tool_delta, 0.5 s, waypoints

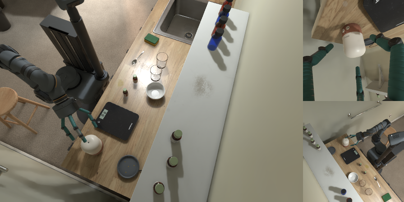R -305 846 189, 42 64 -64, 55 38 74, 128. Camera 959, 3 91 41, 100 -3 0

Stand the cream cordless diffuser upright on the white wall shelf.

R499501590500500500500
